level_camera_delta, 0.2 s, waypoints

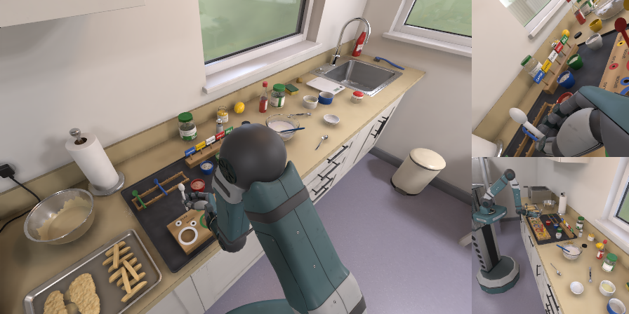R -170 642 444, -95 18 27, 31 30 90, 4, tips 16 37 125, 24 56 126, 7 56 125. Base. Head -2 44. Camera 752, 0 70 71, 100 0 0

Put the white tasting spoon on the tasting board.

R516509479515501516496t500507498i499496499m500497499 B500500500
